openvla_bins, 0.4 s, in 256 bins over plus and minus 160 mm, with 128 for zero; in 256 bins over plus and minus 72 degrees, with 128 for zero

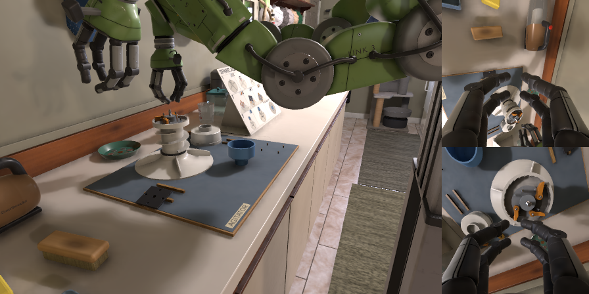R -161 -155 908, 4 93 36, -81 24 -53, 18, tips 18 -17 146, 18 17 146, -18 16 147, -18 -16 146. L -217 -123 523, -39 76 52, -80 -56 22, 16, tips 19 16 146, 18 -16 146, -18 -16 146, -18 16 146. Base. Camera 1299, -3 -93 -36

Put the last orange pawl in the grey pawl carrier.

139 112 177 130 167 143 43 128 126 128 128 130 128 128 130 128 128 125 128 128 128 128 128 128 128 34 128 128 128 128 128 128 128 128 128 128 128 128 128 128 128
